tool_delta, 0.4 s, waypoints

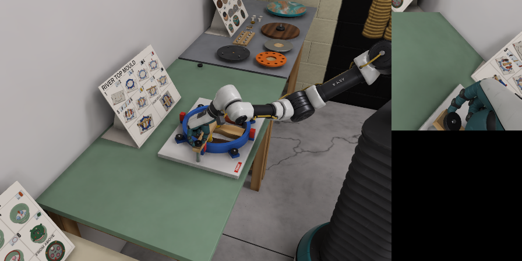R 2 853 1025, 0 100 0, -99 0 13, 8, tips 4 31 124, 25 63 126, 6 44 70, -10 42 62, -22 41 56. Base. Camera 970, 0 61 79, 100 1 0

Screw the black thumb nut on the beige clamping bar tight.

R500500500500500500492t514510497i493490496m500500499r500500500l500500500 B500500500
